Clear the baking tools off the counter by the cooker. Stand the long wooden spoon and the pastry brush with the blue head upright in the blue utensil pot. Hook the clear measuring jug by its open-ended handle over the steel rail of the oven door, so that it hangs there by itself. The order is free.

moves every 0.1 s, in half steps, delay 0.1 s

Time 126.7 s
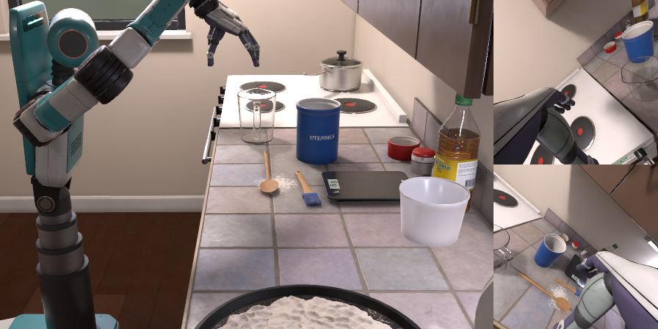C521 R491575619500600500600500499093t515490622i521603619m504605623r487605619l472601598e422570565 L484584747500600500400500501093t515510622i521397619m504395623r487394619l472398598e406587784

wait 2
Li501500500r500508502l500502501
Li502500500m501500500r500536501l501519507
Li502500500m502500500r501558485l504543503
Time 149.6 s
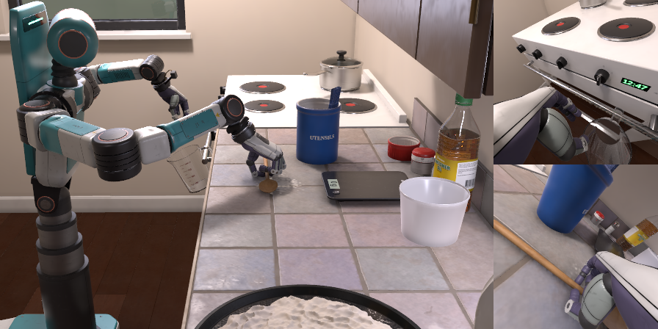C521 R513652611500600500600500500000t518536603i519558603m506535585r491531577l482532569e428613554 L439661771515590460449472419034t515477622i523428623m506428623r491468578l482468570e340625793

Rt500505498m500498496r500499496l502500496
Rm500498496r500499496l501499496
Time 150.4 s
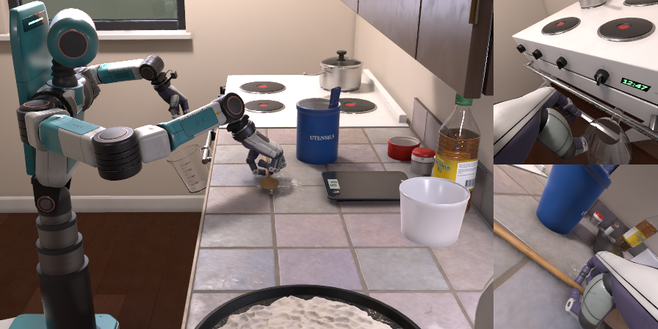C521 R513651611500600500600500500000t518537604i519558603m507532576r492529569l483530559e428611554 L439661771515590460449472419034t515477622i523428623m506428623r491468578l482468570e340625793

R502420510486498491500m500500497r500500497e510462514
R504398517476494485500e513450521
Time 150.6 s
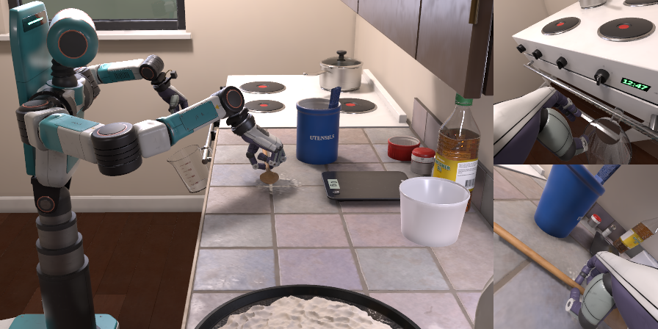C521 R513645611501600498600499500000t518537604i519558603m507531573r492528566l483531557e428609555 L439661771515590460449472419034t515477622i523428623m506428623r491468578l482468570e340625793

R504388524467492481500e518444531
R507384527462492478500m500501498r500501498e519438537
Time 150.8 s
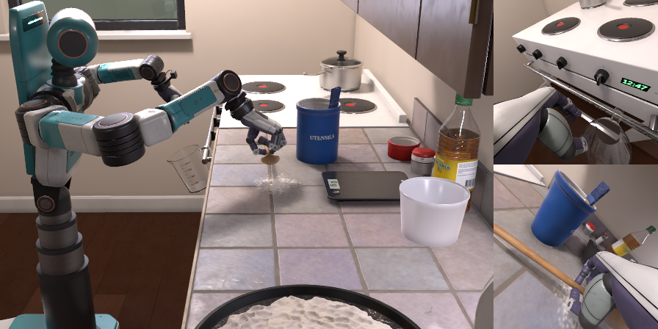C521 R514634613506599490600494503000t518537604i519558603m507532572r492528566l483531557e430603557 L439661771515590460449472419034t515477622i523428623m506428623r491468578l482468570e340625793

R507384531461492474500e519440543
R508388535459490475500e515440546
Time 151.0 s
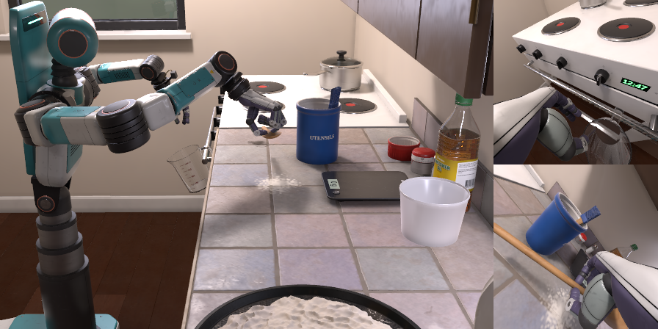C521 R515621615515596476599486507000t518537604i519558603m507532571r492528565l483531557e432596562 L439661771515590460449472419034t515477622i523428623m506428623r491468578l482468570e340625793

R511392538457490475500e514442550
R514398540457490473500e513446552
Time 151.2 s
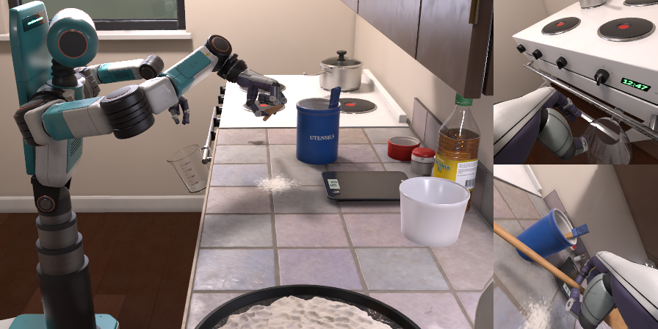C521 R516608618525589463597478514000t518537604i519558603m507532570r492529565l483531557e434590567 L439661771515590460449472419034t515477622i523428623m506428623r491468578l482468570e340625793

R514406542457490473500e508448551
R514414542457490473500e505454548
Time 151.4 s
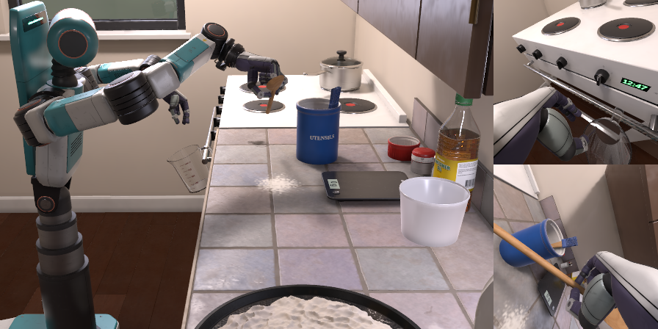C521 R518597622535579450594472521000t518537604i519558603m507532570r492529565l483531557e435584572 L439661771515590460449472419034t515477622i523428623m506428623r491468578l482468570e340625793

R514422542459490473500e503460545
R514432542459490473500
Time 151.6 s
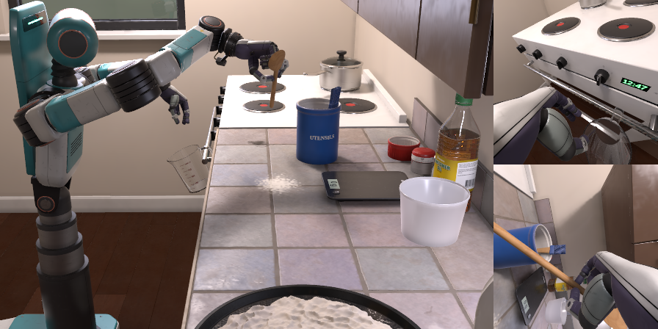C521 R519589625542569441591468528000t518537604i519558603m507532570r492529565l483531557e436578578 L439661771515590460449472419034t515477622i523428623m506428623r491468578l482468570e340625793

R516440541457490473500
R516446539456490471500
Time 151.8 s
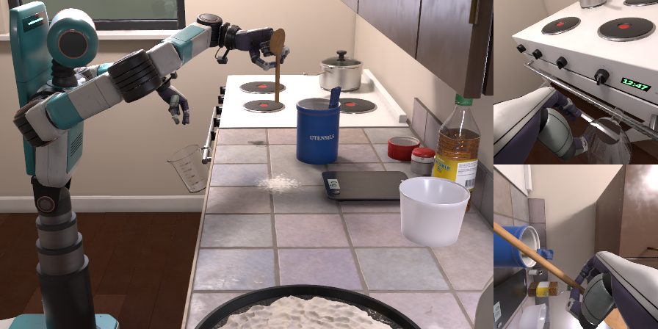C521 R522578631553550432585464539000t518537604i519558603m507532570r492529565l483531557e436575583 L439661771515590460449472419034t515477622i523428623m506428623r491468578l482468570e340625793

R513456538456490471500
R512464534457490473500
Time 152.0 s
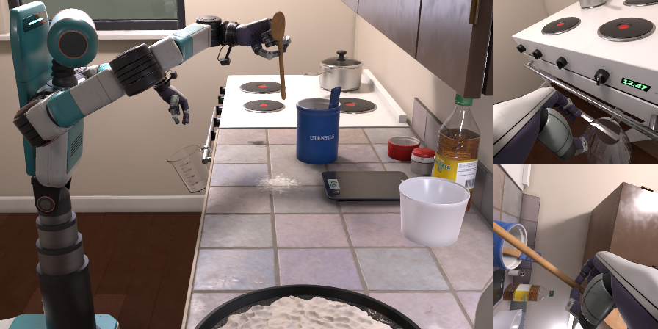C521 R524573634558537428581463546000t518537604i519558603m507532570r492529565l483531557e436572587 L439661771515590460449472419034t515477622i523428623m506428623r491468578l482468570e340625793

R514472532457490473500e499490515
R513480528457490473500e498490511
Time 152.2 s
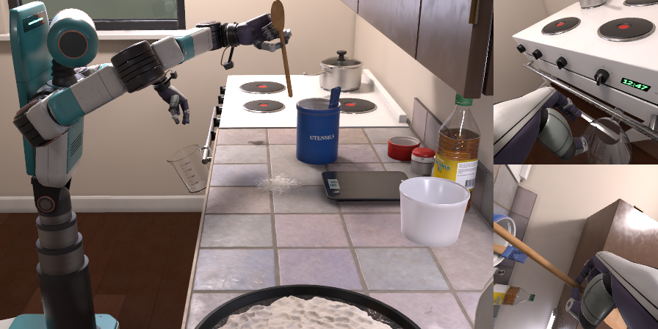C521 R526567639565513425574463557000t518537604i519558603m507532570r492529565l483531557e437571589 L439661771515590460449472419034t515477622i523428623m506428623r491468578l482468570e340625793

R512486524459490473500e499496504
R511492518464490478500
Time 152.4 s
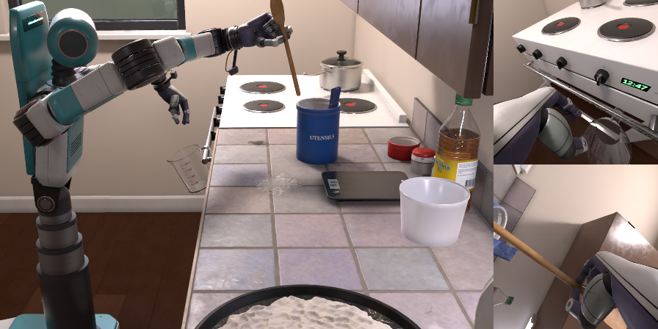C521 R527564642568494427568467565000t518537604i519558603m507532570r492529565l483531557e437570591 L439661771515590460449472419034t515477622i523428623m506428623r491468578l482468570e340625793

R507498511472492484500
R501498506483496490500
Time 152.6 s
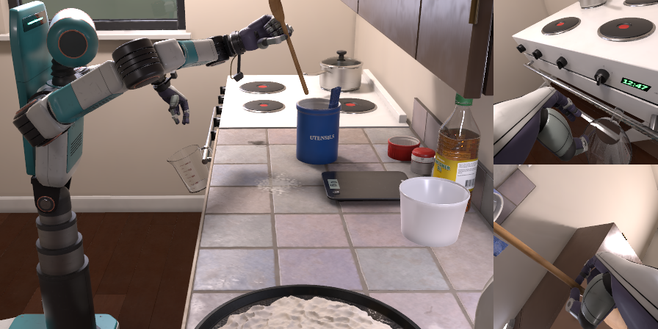C521 R528562644569481430564469571000t518537604i519558603m507532570r492529565l483531557e437570591 L439661771515590460449472419034t515477622i523428623m506428623r491468578l482468570e340625793

R500500502
R500500500
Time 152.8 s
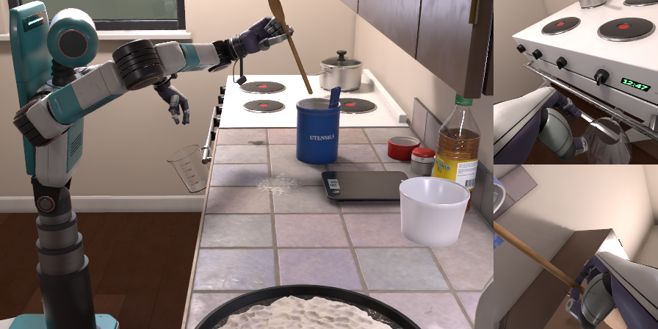C521 R529562646569470434560473576000t518537604i519558603m507532570r492529565l483531557e437571590 L439661771515590460449472419034t515477622i523428623m506428623r491468578l482468570e340625793

R500500498500500500500
hold
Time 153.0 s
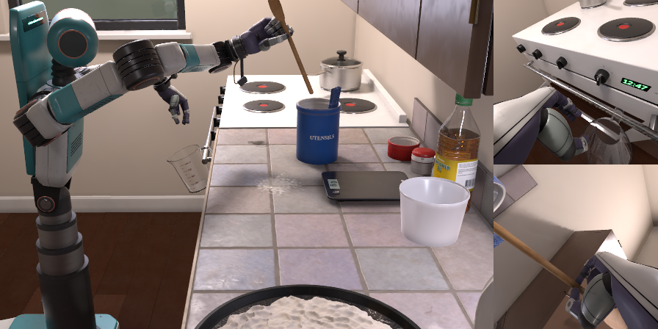C521 R529562646569469435560474576000t518537604i519558603m507532570r492529565l483531557e437571590 L439661771515590460449472419034t515477622i523428623m506428623r491468578l482468570e340625793

hold
R527532508498500511500
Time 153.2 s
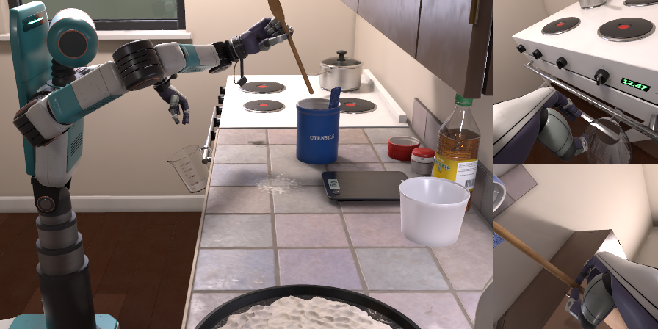C521 R529562646569469435560474576000t518537604i519558603m507532570r492529565l483531557e437571590 L439661771515590460449472419034t515477622i523428623m506428623r491468578l482468570e340625793

R551566515499500521500
R554586520498500525500e524528533
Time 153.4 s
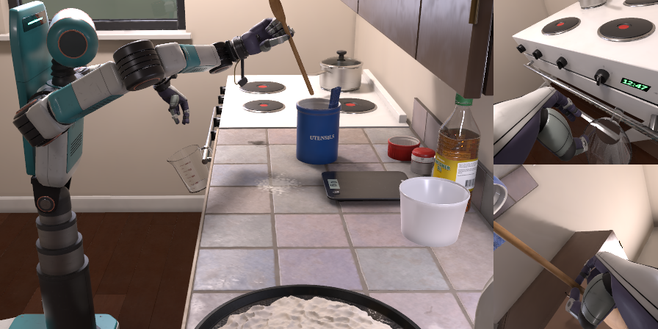C521 R531565646570471435561476576000t518537604i519558603m507532570r492529565l483531557e438572591 L439661771515590460449472419034t515477622i523428623m506428623r491468578l482468570e340625793

R540588519498500525500e520524530
R523590517498500525500e517528521
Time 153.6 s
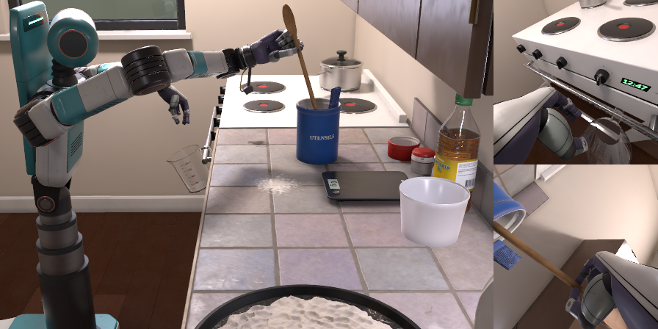C521 R538575648572478435563482576000t518537604i519558603m507532570r492529565l483531557e441575595 L439661771515590460449472419034t515477622i523428623m506428623r491468578l482468570e340625793

R516596515496500528500e516530515
R509582510498500519500e513526511
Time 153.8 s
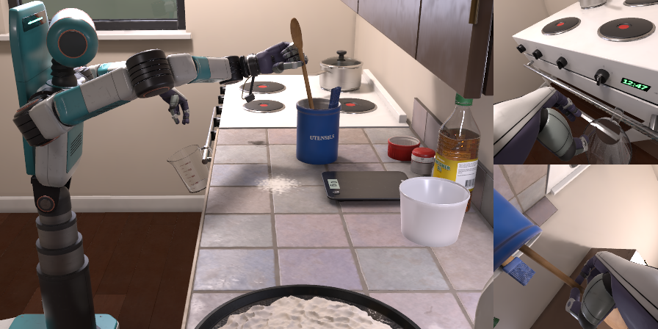C521 R541585651574484435564489576000t518537604i519558603m507532570r492529565l483531557e443579598 L439661771515590460449472419034t515477622i523428623m506428623r491468578l482468570e340625793

R498562509500500510500e511520512
R497550505499500504500
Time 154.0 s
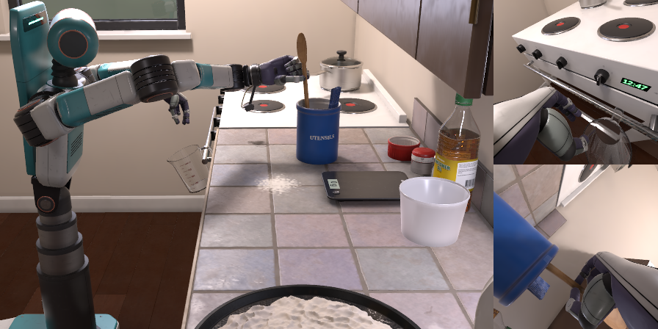C521 R542593651575489435565495576000t518537604i519558603m507532570r492529565l483531557e444582599 L439661771515590460449472419034t515477622i523428623m506428623r491468578l482468570e340625793

R500542500
R501526498
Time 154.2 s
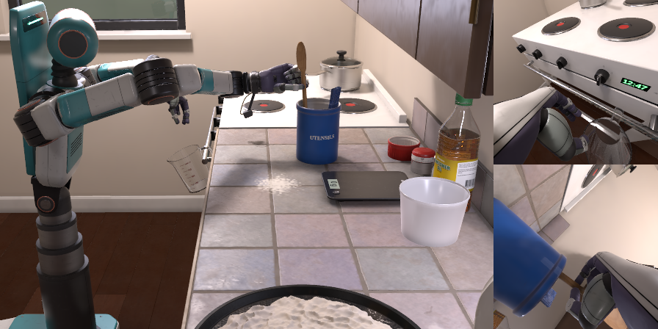C521 R542600653575490435565497576000t518537604i519558603m507532570r492529565l483531557e445584600 L439661771515590460449472419034t515477622i523428623m506428623r491468578l482468570e340625793

hold
hold
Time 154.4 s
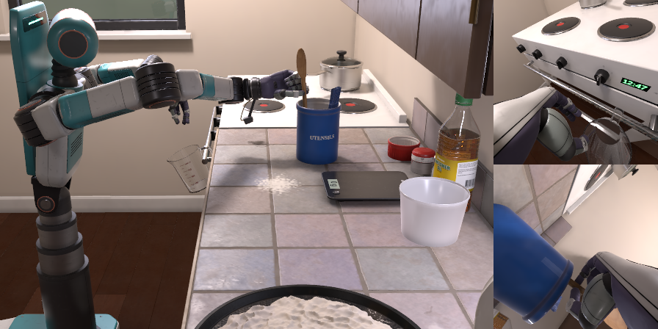C521 R542604652575490435565497576000t517537603i519558603m507532570r492529565l483531557e446586600 L439661771515590460449472419034t515477622i523428623m506428623r491468578l482468570e340625793

hold
Rt500503498i501495497
Rt500501499i500498499
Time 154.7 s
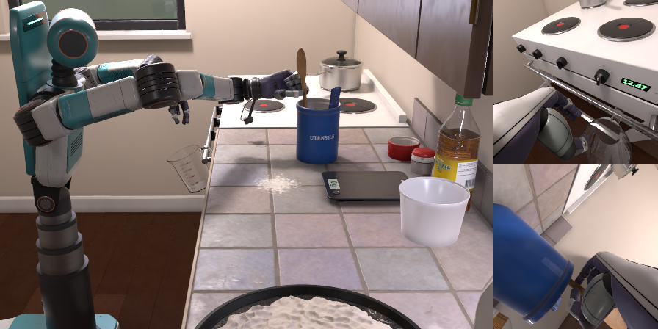C521 R542604652575490435565497576000t517537603i519558603m507532570r492529565l483531557e446586599 L439661771515590460449472419034t515477622i523428623m506428623r491468578l482468570e340625793

Rt500499500i500501500r500499500
Rr500500501
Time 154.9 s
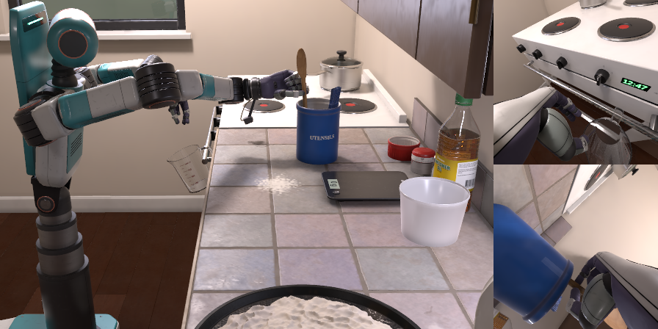C521 R542604652575490435565497576000t517537604i519559604m507532570r492529565l483531557e446586599 L439661771515590460449472419034t515477622i523428623m506428623r491468578l482468570e340625793

Rt500499500r500500499
Rt500498500i500501500r500500499
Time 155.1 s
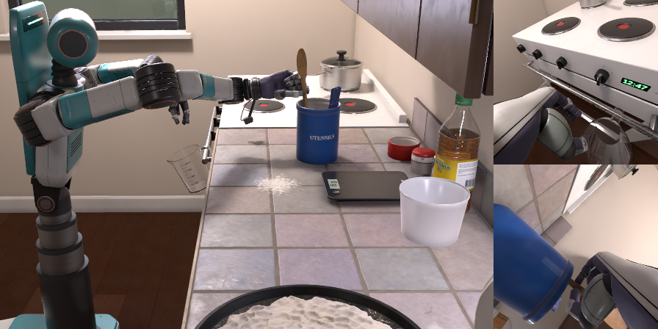C521 R542604652575490435565497576000t517536604i519560604m507532570r492528565l483531557e446586599 L439661771515590460449472419034t515477622i523428623m506428623r491468578l482468570e340625793

Rt500496500i499503500r500500499
Rt500492500i499507501m500500504r500500503l500500503
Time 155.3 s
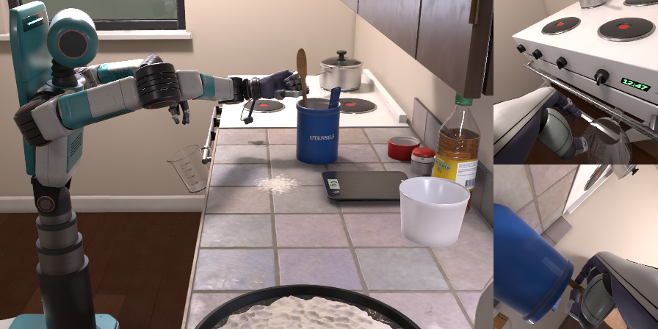C521 R542604652575490435565497576000t517535604i519560604m507532570r492528565l483531557e446586599 L439661771515590460449472419034t515477622i523428623m506428623r491468578l482468570e340625793

Rt500491501i499509501m500501507r500500505l500500504
Rt500491501i499510501m500502512r499502508l499500509
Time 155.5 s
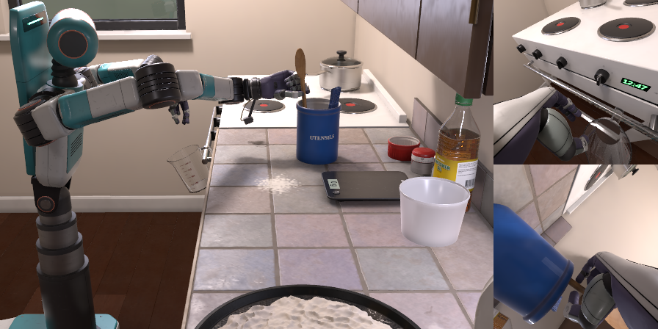C521 R542604652575490435565497576003t517530604i518564605m507532572r492528567l483531558e446586599 L439661771515590460449472419034t515477622i523428623m506428623r491468578l482468570e340625793

Rr499502507l500500505
Rm499503508r500501504l500500506
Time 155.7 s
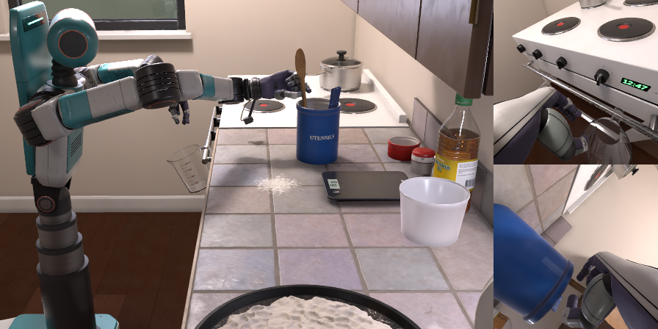C521 R542604652575490435565497576013t517524605i517571605m507534579r492529572l482531563e446586599 L439661771515590460449472419034t515477622i523428623m506428623r491468578l482468570e340625793

Rm499502506r500501503l500500505
Rr500501503l500501506
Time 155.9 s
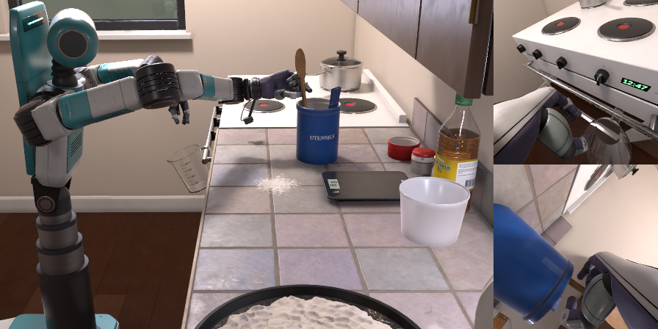C521 R542604652575490435565497576016t517523605i517573605m506535583r492530575l482531566e446586599 L439661771515590460449472419034t515477622i523428623m506428623r491468578l482468570e340625793

R495496503l500502504
R481486515l500501502
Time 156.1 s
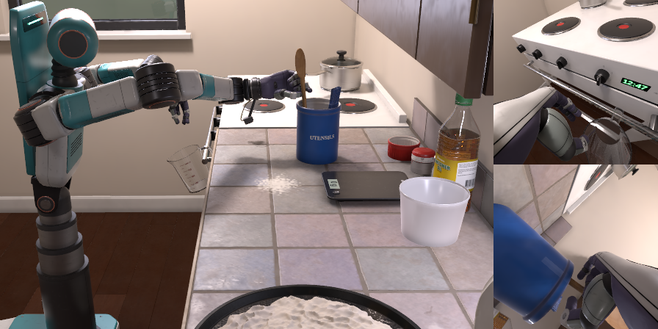C521 R542604652575490435565497576016t517523605i517573605m506536586r492531577l482531569e446586599 L439661771515590460449472419034t515477622i523428623m506428623r491468578l482468570e340625793

R462470532l500501501
R445448546
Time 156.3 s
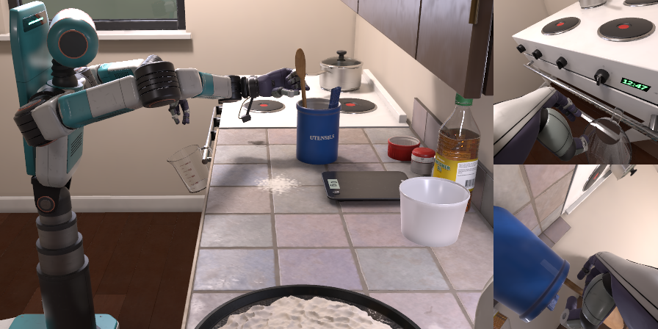C521 R541603654575490435565497576016t517523605i517573605m506536586r492531578l482532570e446585600 L439661771515590460449472419034t515477622i523428623m506428623r491468578l482468570e340625793

R434432557e484450528
R428426560e479444534
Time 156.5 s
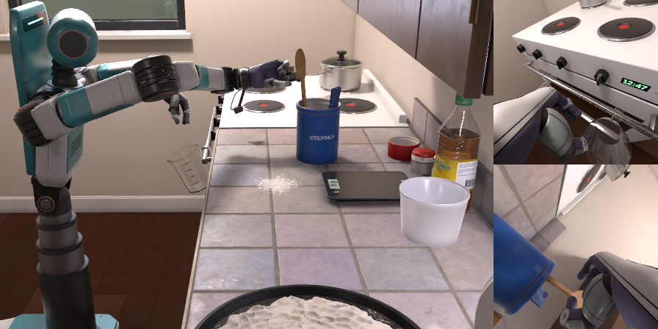C521 R533596660575490435565497576017t517523605i517573605m506536586r492531578l482532570e445581601 L439661771515590460449472419034t515477622i523428623m506428623r491468578l482468570e340625793

R434430557
R461460534
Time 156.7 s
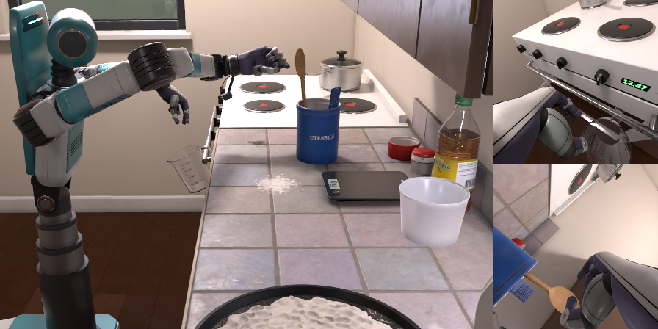C521 R525588667575490435565497576017t517523605i517573605m506536586r492531578l482532570e442575605 L439661771515590460449472419034t515477622i523428623m506428623r491468578l482468570e340625793

R488486509
hold
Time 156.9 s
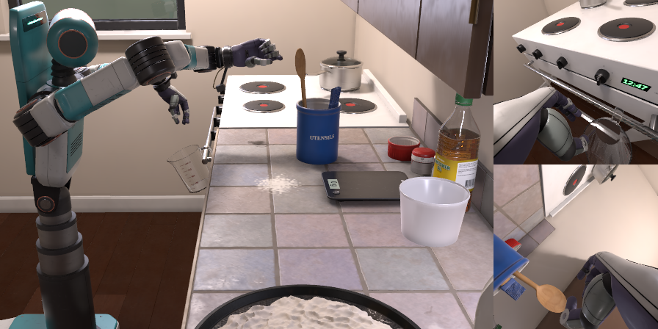C521 R522584670575490435565497576017t517523605i517573605m506536586r492531578l482532570e441572607 L439661771515590460449472419034t515477622i523428623m506428623r491468578l482468570e340625793

hold
hold
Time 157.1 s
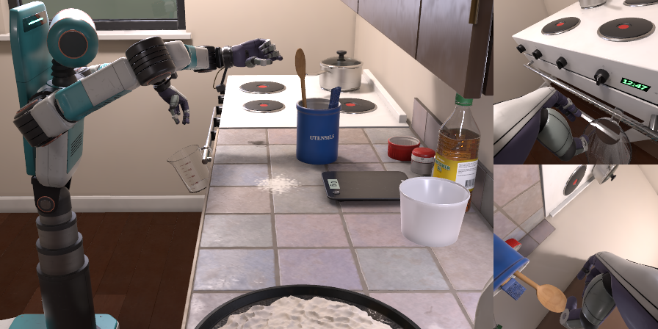C521 R522584670575490435565497576017t517523605i517573605m506536586r492531578l482532570e441572608 L439661771515590460449472419034t515477622i523428623m506428623r491468578l482468570e340625793

hold
hold
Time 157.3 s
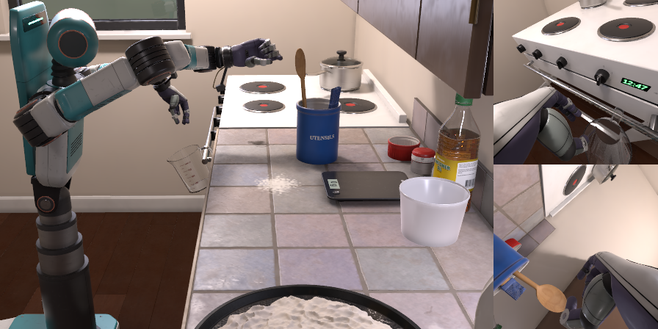C521 R522584670575490435565497576017t517523605i517573605m506536586r492531578l482532570e441572608 L439661771515590460449472419034t515477622i523428623m506428623r491468578l482468570e340625793

hold
hold
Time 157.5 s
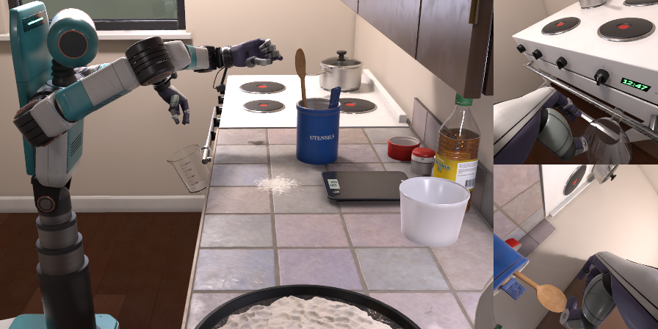C521 R522584670575490435565497576017t517523605i517573605m506536586r492531578l482532570e441572608 L439661771515590460449472419034t515477622i523428623m506428623r491468578l482468570e340625793

hold
hold
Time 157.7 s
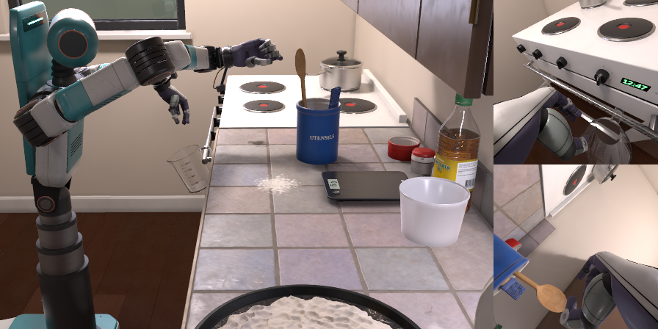C521 R522584670575490435565497576017t517523605i517573605m506536586r492531578l482532570e441572608 L439661771515590460449472419034t515477622i523428623m506428623r491468578l482468570e340625793

done
